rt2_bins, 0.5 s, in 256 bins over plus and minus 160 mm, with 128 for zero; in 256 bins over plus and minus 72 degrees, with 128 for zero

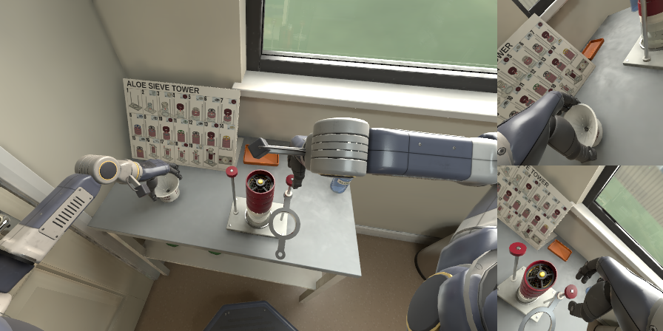R 400 -141 270, 0 0 -100, 99 -17 0, 43, tips 15 18 124, 23 76 125, 6 76 125, -10 40 66, -22 39 60. L 524 227 72, 0 0 -100, -77 64 0, 87, tips 15 3 124, 21 -101 125, 4 -99 125, -12 -99 122, -28 -97 106. Base. Head -5 52. Camera 108 -7 683, 62 -6 -78, -9 -100 0

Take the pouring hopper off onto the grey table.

0 128 128 128 128 128 128 139 128 128 128 128 128 128 128 128 128 128 128 128 128 128 128 128 128 130 128 128 128 9 128 139 127 129 121 126 128 123 128 127 123 127 128 126 127 128 128 128 128 128
